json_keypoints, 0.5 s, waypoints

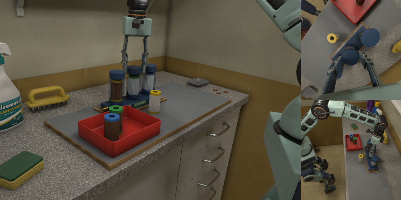R 554 -312 1042, 0 0 -100, 83 56 0, 57. Base. Camera 244 553 1268, 25 -90 -36, -95 -29 7
{"arm": {"points": [553.9, -312.0, 1161.9, 522.5, -333.1, 1041.8, 586.0, -290.0, 1042.1]}, "base": [0.0, 0.0, 0.000]}

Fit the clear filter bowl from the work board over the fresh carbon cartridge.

{"arm": {"points": [550.8, -310.0, 1160.6, 520.4, -293.9, 1040.8, 580.1, -326.4, 1040.5]}, "base": [0.0, 0.1, 0.000]}
